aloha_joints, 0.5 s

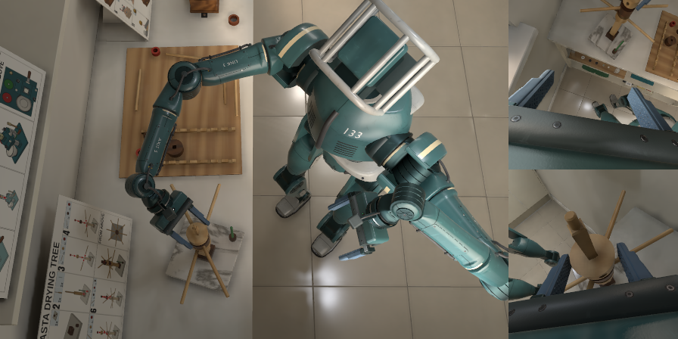R joints 93 25 -103 59 -30 71 -86, 556 -42 283, -21 74 -64, 96 27 0, 68. L joints 133 75 -82 135 -64 89 -144, 313 218 474, 46 -27 -85, -52 -85 -1, 110. Torso joints 490. Base. Camera 652 295 1614, -24 -26 -94, -76 65 1
[2.321, 1.313, -1.424, 2.362, -1.114, 1.553, -2.520, 1.00, 1.628, 0.435, -1.803, 1.030, -0.529, 1.241, -1.494, 0.62, 0.490, 0.000, 0.000, 0.000]

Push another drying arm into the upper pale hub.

[2.321, 1.312, -1.424, 2.362, -1.114, 1.553, -2.519, 1.00, 1.671, 0.478, -1.782, 0.970, -0.524, 1.356, -1.504, 0.62, 0.490, 0.000, 0.000, 0.000]
